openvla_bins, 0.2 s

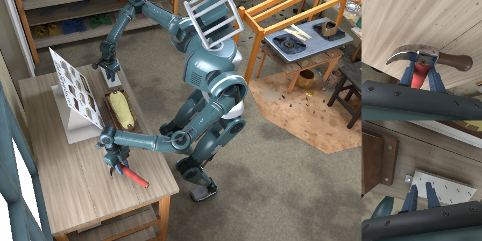R -380 -231 1995, -5 64 77, -81 -48 34, 20. L -258 218 1653, 21 75 62, 58 -61 54, 30. Base. Camera 1476, 7 -64 -77

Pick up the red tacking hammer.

128 128 128 128 128 128 46 135 124 132 131 101 93 0 128 128 128
